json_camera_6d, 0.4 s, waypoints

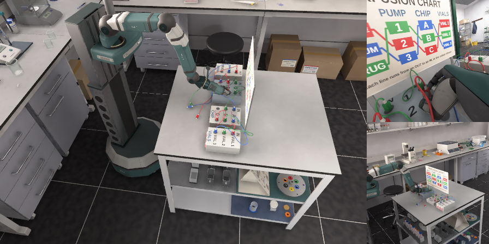R 277 -190 1572, 79 8 61, 45 61 -66, 2, tips 19 34 106, 18 56 109, 7 45 63. Base. Camera 1173, -5 -65 -76
{"arm": {"position": [0.277, -0.190, 1.572], "rotation": [0.422, -0.789, -0.446, 0.445, 0.609, -0.656], "gripper": 0.002, "thumb": [0.019, 0.034, 0.106], "index": [0.018, 0.056, 0.109], "middle": [0.007, 0.045, 0.063]}, "base": [0.000, 0.000, 0.000]}

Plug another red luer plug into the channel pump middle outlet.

{"arm": {"position": [0.275, -0.187, 1.577], "rotation": [0.426, -0.787, -0.446, 0.444, 0.612, -0.654], "gripper": 0.000, "thumb": [0.020, 0.051, 0.096], "index": [0.022, 0.039, 0.098], "middle": [0.007, 0.045, 0.062]}, "base": [0.000, 0.000, 0.000]}
